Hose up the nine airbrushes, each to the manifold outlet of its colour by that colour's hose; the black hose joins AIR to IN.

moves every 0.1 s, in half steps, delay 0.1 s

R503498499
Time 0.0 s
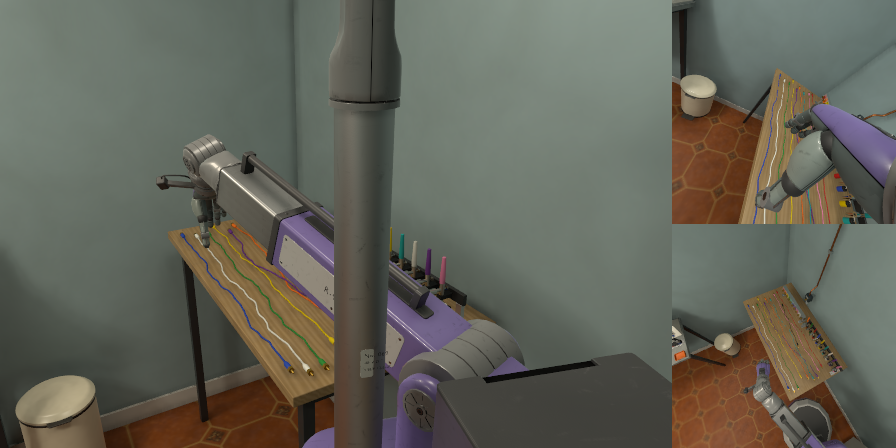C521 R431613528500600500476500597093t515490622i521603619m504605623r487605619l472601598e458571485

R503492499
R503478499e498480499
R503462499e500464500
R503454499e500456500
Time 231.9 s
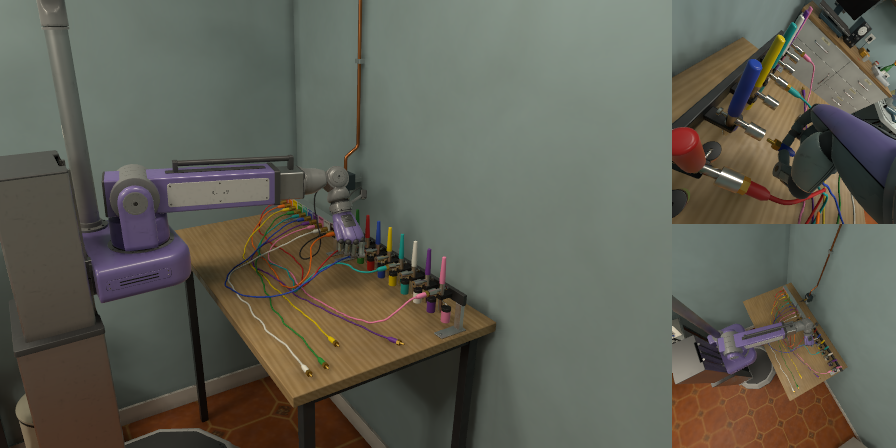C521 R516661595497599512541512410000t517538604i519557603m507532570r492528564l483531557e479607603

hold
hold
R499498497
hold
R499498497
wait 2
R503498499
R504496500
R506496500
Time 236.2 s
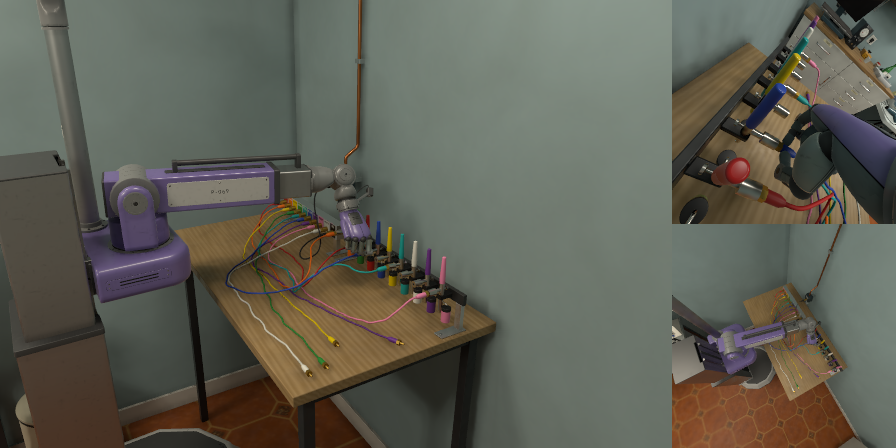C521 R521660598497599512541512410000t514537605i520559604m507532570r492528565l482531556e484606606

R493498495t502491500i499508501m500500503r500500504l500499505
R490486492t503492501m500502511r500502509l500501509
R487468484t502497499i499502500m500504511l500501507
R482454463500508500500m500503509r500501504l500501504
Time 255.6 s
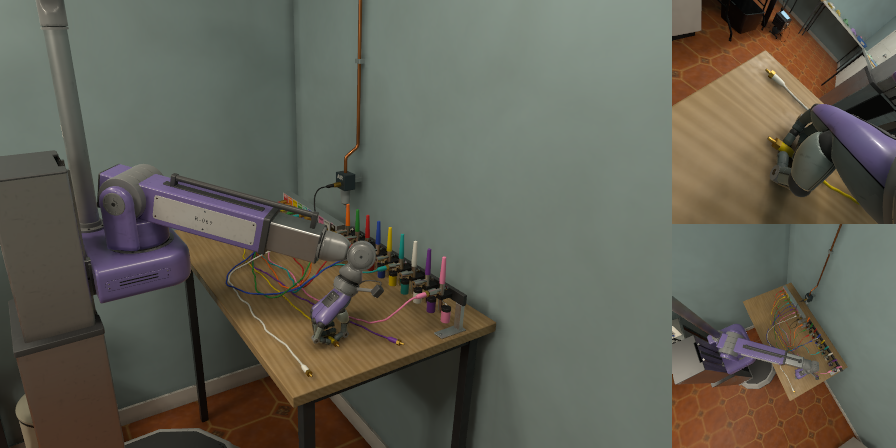C521 R502687527509599506414511450000t517535604i519559603m507537586r491532578l482532570e495629546

Rt502513491i502489493m500498497r500499496l501500497
Rt503522485i504481486m500498496l502499496
Rt503522485i503480484m500498496r500499496
Rt504524484i501479483m500498496r500499496l502499496
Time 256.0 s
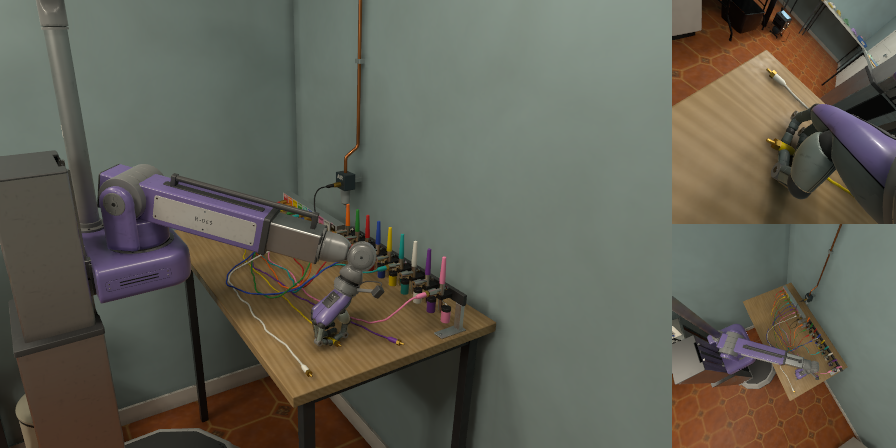C521 R502687527509599506414511450000t517537602i523557602m507535584r491531576l482532568e495629545

Rt505525483i504479483m500498496r500499496l501499496
Rm500499496r500499496l501499496
Rt506524482m500499496r500499496l501499496
Rt506524481m500499496r500499496l501500497
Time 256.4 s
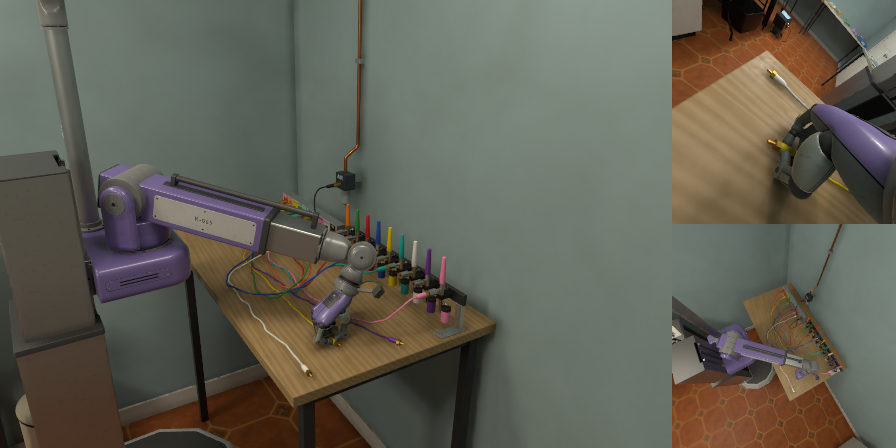C521 R502687527509599506414511450000t516538603i520556602m507533579r492530572l483530563e496629545

R497492501i505479483m500499496r500499496
R496472499m500499496r500499496l500501498
R494444500500496500500
R493414502498488499500m500500497r500500496l500501499
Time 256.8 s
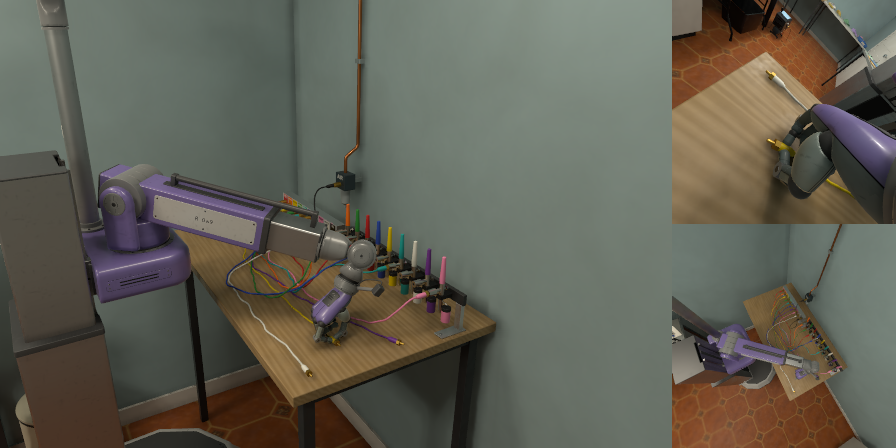C521 R502685527509599506414511450000t517538604i519557603m507532574r492529568l484530559e495627545

R498398512498474499500
R504394529501460498500
R510402547501448498500t505524480m500501498r500500497l501500500
R514414557498442499500
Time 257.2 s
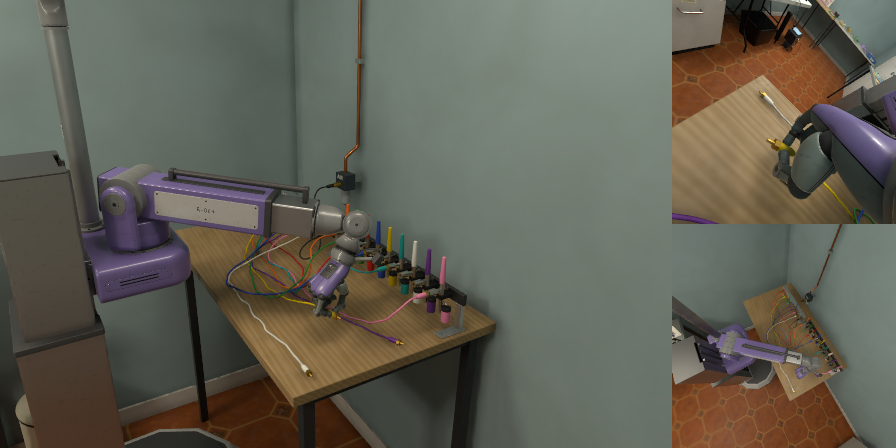C521 R502666530509599507424512436000t517538604i519557603m507532572r492529566l483531557e491611550

R518426565498440499500
R521440568501440498500
R523456573501440498500
R526472578501440498500
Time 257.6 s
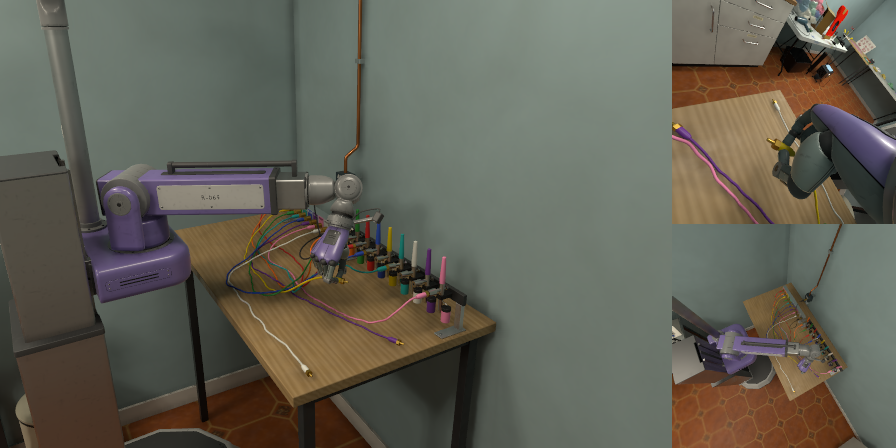C521 R505651542506599510455512411000t517538604i519557603m507533570r492528565l484531556e486599564

R528488584501440498500
R529504586501438498500
R531520587501440498500
R535532588503442497500
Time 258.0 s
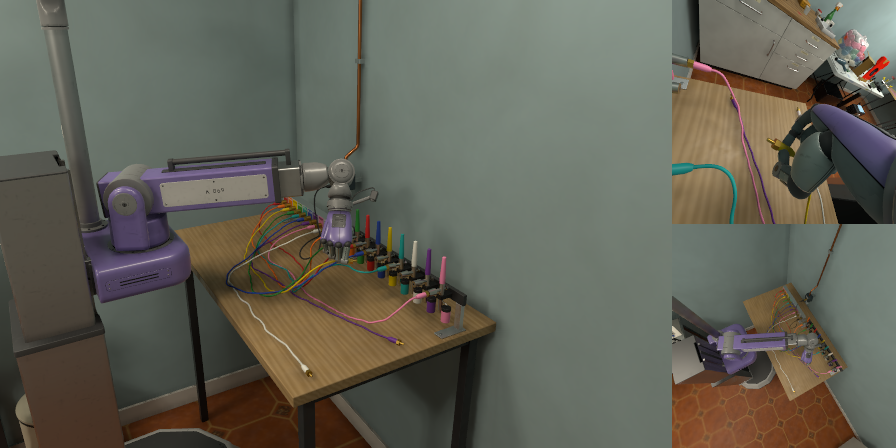C521 R509647557503599511491512401000t517538604i519557603m507533570r492528565l484531556e481596578

R540540586503446497500
R544546579503454499500
R543544561503466499500
R538534540503482499500
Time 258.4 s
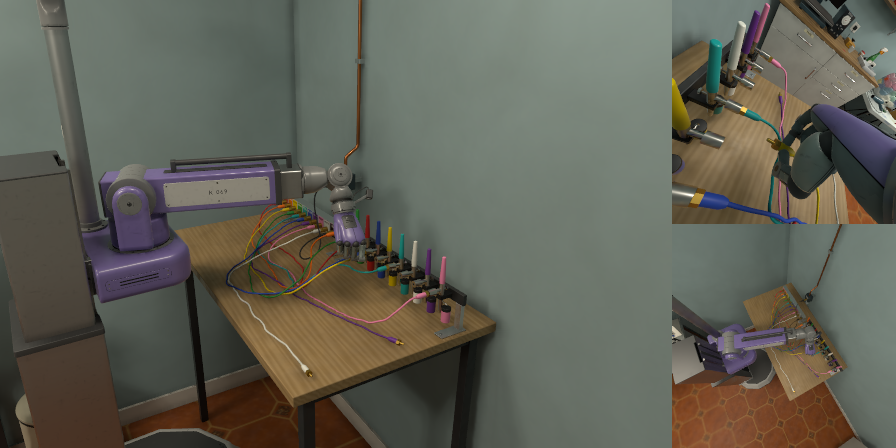C521 R517655577498599512533512406000t517538604i519557603m507533570r492528565l484531556e481602589

R524522522503492499500
R512510509
hold
hold
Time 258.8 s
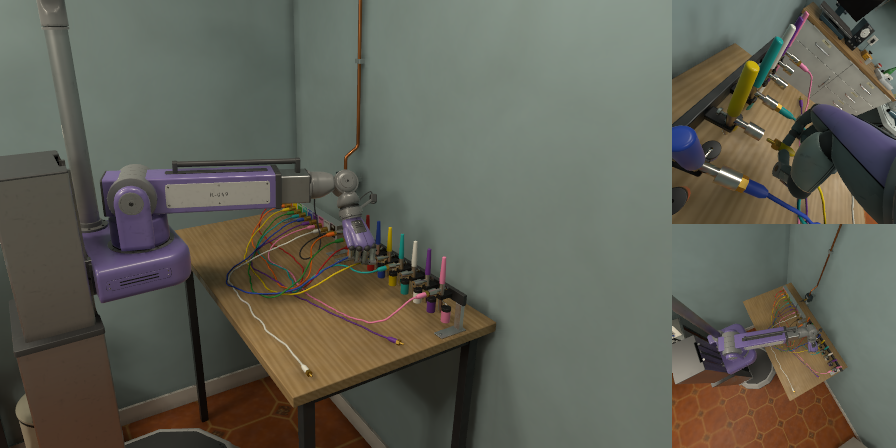C521 R523660583497599513542513410000t517538604i519557603m507533570r492528565l484531556e485606593

hold
hold
hold
R499500497
hold
R499498497
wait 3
R502500501
R506500502501502498500
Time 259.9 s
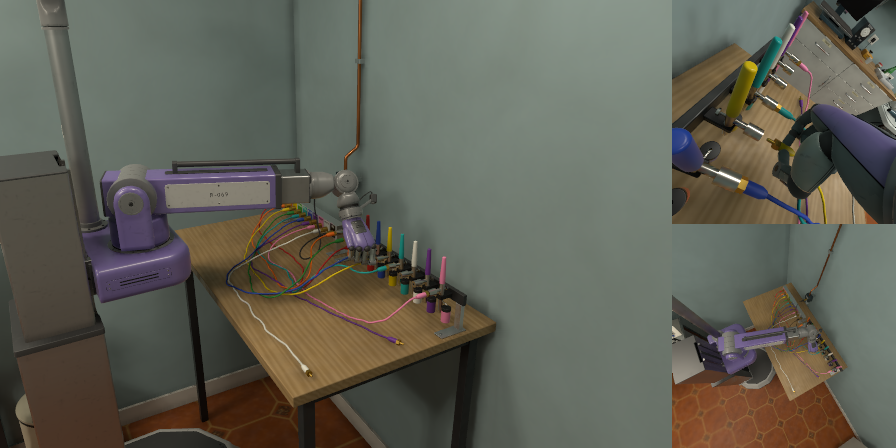C521 R523660582497599513541513410000t517538604i519557603m507533570r492528565l484531556e485606593

R507500503
R507500503
R507500503
R507498503
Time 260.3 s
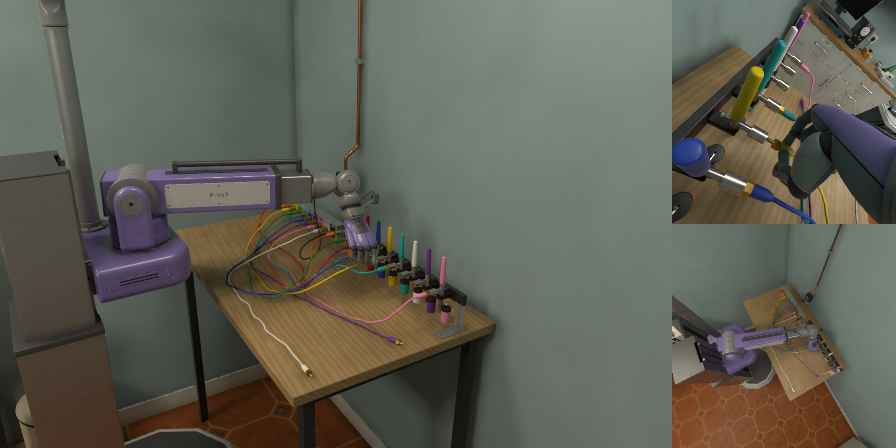C521 R524661583498599513541513410000t517538604i519557603m507533570r492528565l484531556e486607594

R507498503
R507498503
hold
hold
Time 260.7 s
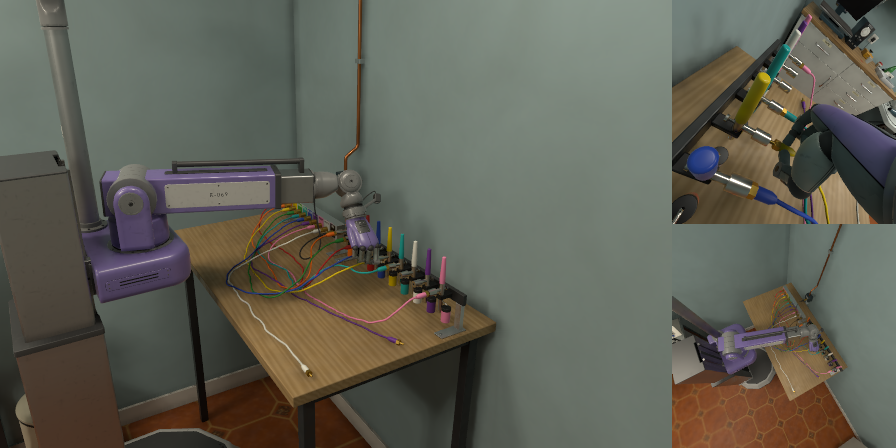C521 R525660584498599513541513410000t516538604i519557603m507533570r492528565l484531556e488607594

hold
R510500508
R515500512
R520502516
R521502517
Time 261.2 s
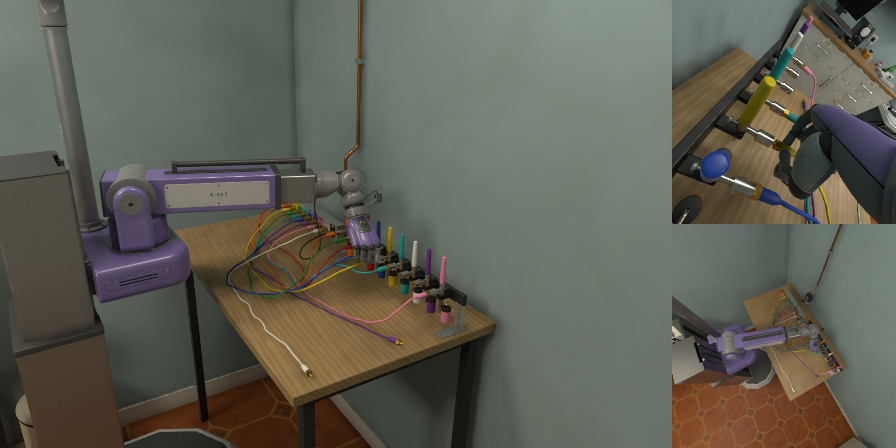C521 R526660584498599513540513409000t515538604i519557603m507533570r492528565l484531556e489607595

R523502518
R523502519
hold
hold
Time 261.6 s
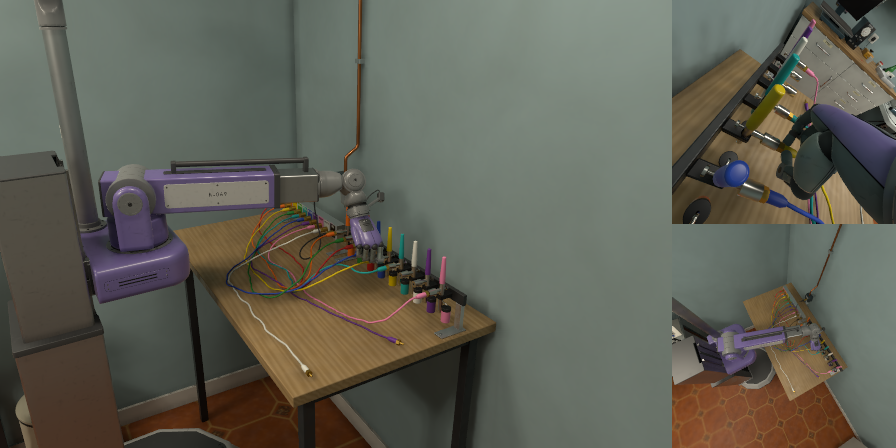C521 R529660586499599513540513409000t513539603i519557603m507533570r492528565l484531556e491607596

R512502513
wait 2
R507502509
R501502503
R496502499
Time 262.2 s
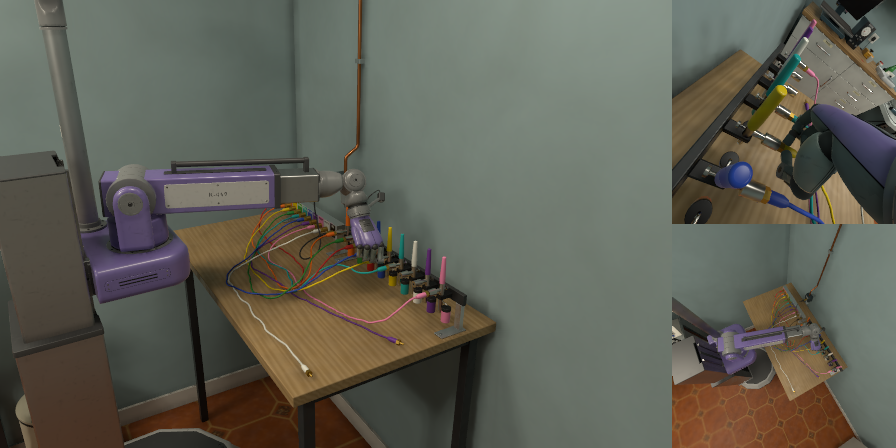C521 R529660586499599514540513409000t513539604i519557603m507533570r492528565l484531556e491607596

R493500497
R493500497
hold
hold
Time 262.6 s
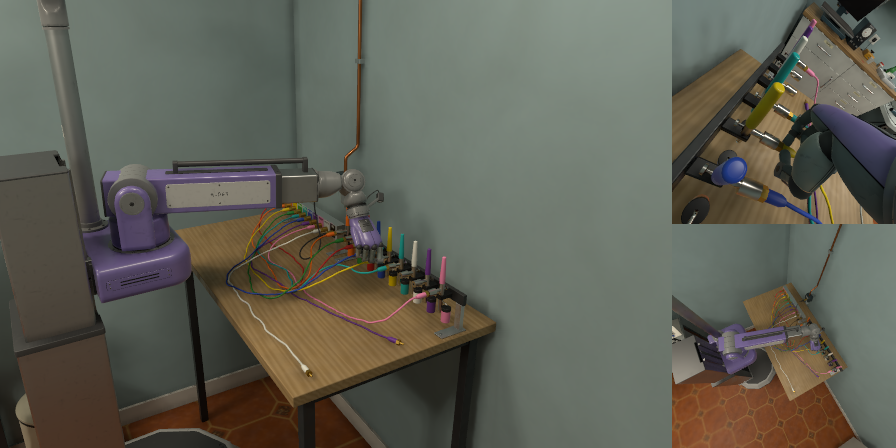C521 R528660586498599514541513410000t516538604i519557603m507533570r492528565l484531556e490606596

R496500499t503513492i503487492r500500499
Rt499500500i500501500r500500501l499500500
R498500499t500499500r499500500l499500500
Rr500500499l501500500
Rt501499499i500501500r500500499l501500500
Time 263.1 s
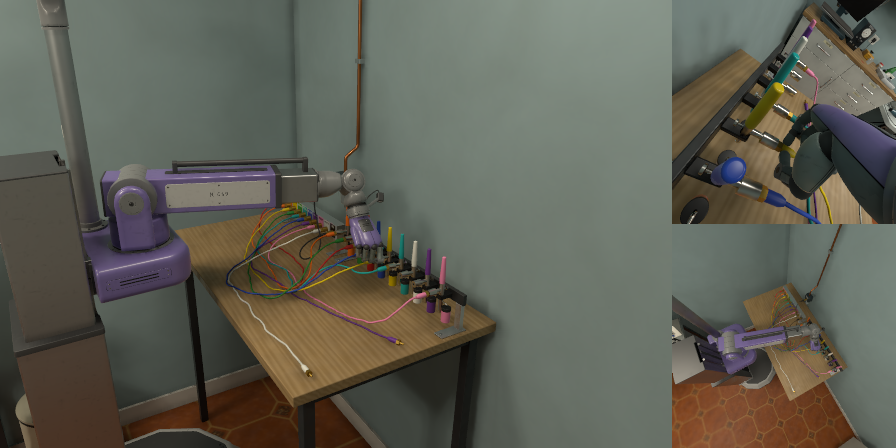C521 R528660585498599513541513410000t515537604i519559603m507533570r492528565l483531556e490606596

R496502499
R494500498t500495501i499504501m500500501r500500501l500500501
R491494495t501492502i499507502m500501508r500501506l500500506
R488478487t501492501i498507502m500502509l500499507
R483460476500502500500t501497499i499503501m500502509l499501507
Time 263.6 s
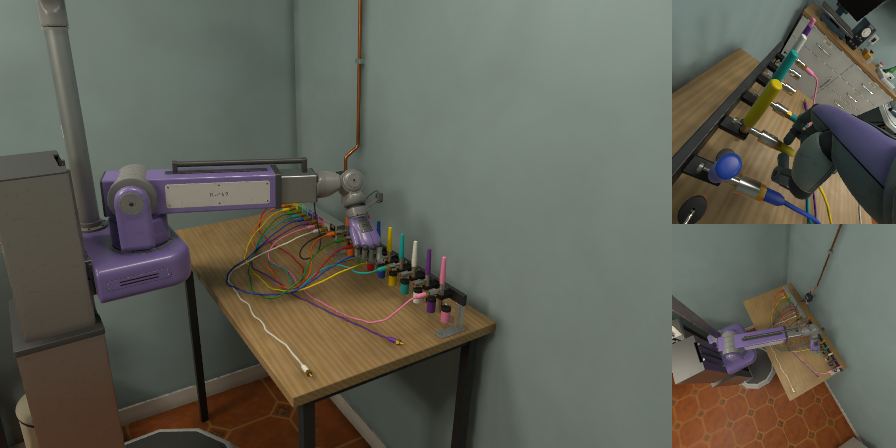C521 R527660585498599513541513410001t516532605i519563604m507533572r492528567l483531558e489606595

R471448452500512500500m499503508r499501503l499501504
R460450427499524502500t501502499m499502507r499501503l500501503
R449468403497536501500r499501503l500501502
R446486391497544501500i500499500r500501503l500501502
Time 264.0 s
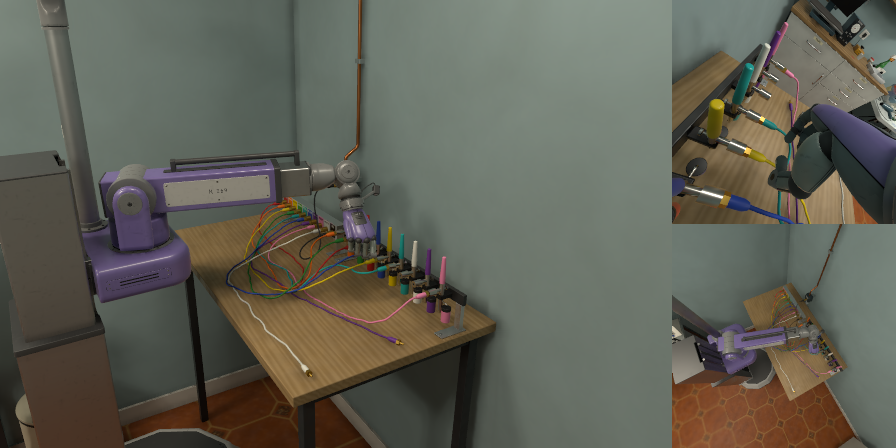C521 R522651576499599513533513407007t517529604i518566605m506536583r492530573l482531564e485599589

R445502387497548501500m500500502r500501503l500501502
R446512385499552502500r500501503l500501503
R448518386499556502500l500500505
R451522389497558503500l500500504
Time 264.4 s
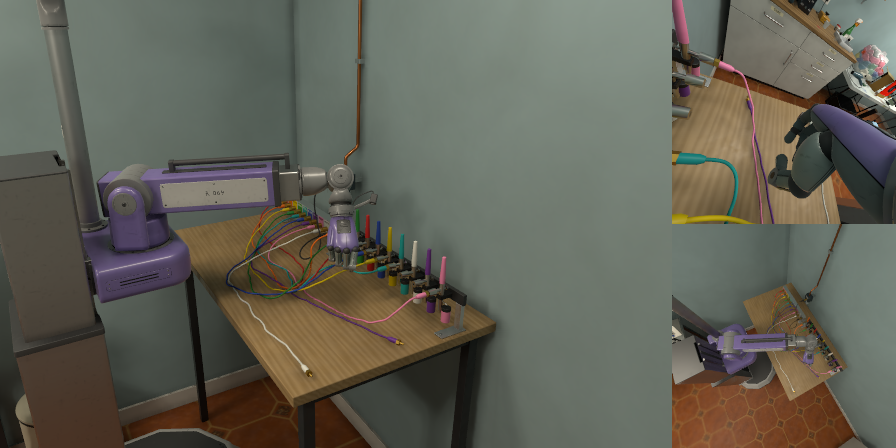C521 R511651554503599513502513401005t518530604i518566605m506536586r491531577l482532567e481599573

R450526391497558503500l500500502
R450528391497558503500
R451532389499558504500
R451536389499556504500
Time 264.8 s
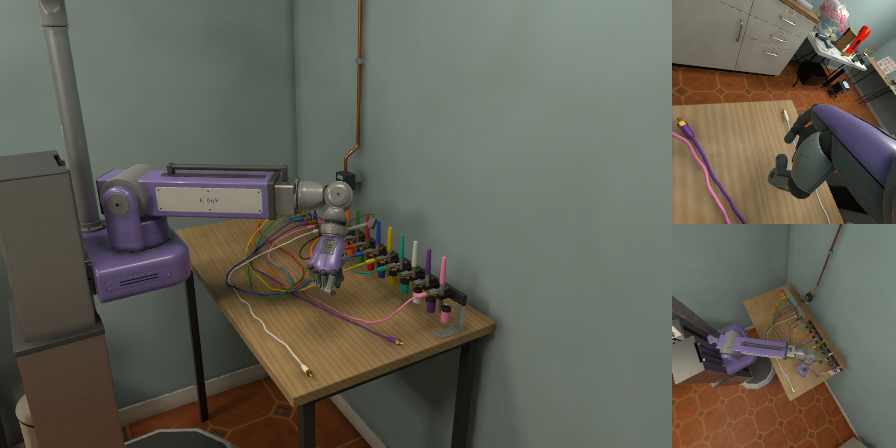C521 R502656531506599511463512408005t518530604i518566605m506536587r491532578l482532570e481603555

R452542391499554502500
R451548393497550501500m500501500
R459558405497542501500
R467566419499532504500
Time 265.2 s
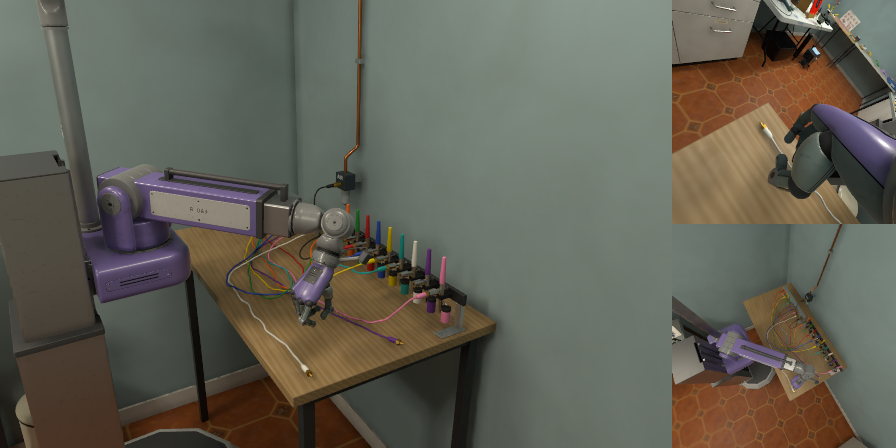C521 R493664509509599508432512428005t518530604i518566605m506536586r491532578l482532570e481609535

R481562450499520502500
R492550477499510502500
R498528495
hold
